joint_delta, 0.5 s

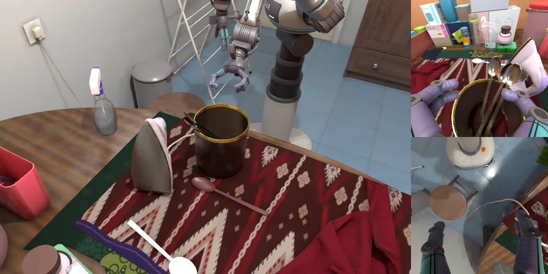R joints 133 -12 48 79 -30 -63 -33, 322 50 913, 0 0 -100, 0 100 0, 83, tips 0 -50 96, 8 49 97, -8 49 97. L joints 134 -12 -34 103 51 16 72, 431 398 967, 56 72 -42, 73 -67 -17, 47, tips 0 30 84, 8 -28 86, -8 -28 86. Torso joints 239. Camera 683 1040 1456, -21 -69 -69, -96 30 0

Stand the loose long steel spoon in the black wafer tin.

done
